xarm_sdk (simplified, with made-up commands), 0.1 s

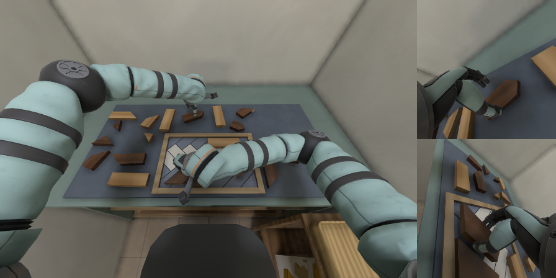R 344 77 63, 1 -2 -100, 70 71 0, 39, tips 13 13 104, 20 64 105, 5 64 105. L 650 76 64, 1 0 -100, -90 -43 -1, 57, tips 13 -4 105, 20 -74 105, 5 -74 105. Base. Head 0 45. Camera 155 0 511, 59 0 -81, 0 -100 0
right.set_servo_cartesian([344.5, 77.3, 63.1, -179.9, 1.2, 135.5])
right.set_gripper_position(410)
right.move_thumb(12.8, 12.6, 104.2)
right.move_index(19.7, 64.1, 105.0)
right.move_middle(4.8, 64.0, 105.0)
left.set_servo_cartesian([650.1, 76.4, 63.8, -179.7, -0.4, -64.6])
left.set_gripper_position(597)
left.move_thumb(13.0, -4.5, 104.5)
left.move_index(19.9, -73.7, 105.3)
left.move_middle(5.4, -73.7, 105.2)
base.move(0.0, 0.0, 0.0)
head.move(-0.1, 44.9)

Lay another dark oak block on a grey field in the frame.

right.set_servo_cartesian([345.0, 76.0, 60.6, -180.0, 1.0, 135.7])
right.set_gripper_position(257)
right.move_thumb(14.0, 34.4, 99.3)
right.move_index(18.9, 53.9, 103.1)
right.move_middle(4.5, 52.2, 101.9)
left.set_servo_cartesian([650.3, 77.4, 52.1, -179.7, -0.3, -64.6])
left.set_gripper_position(589)
left.move_thumb(13.1, -5.2, 104.5)
left.move_index(19.9, -73.1, 105.3)
left.move_middle(5.4, -73.1, 105.3)
base.move(0.0, -0.1, 0.0)
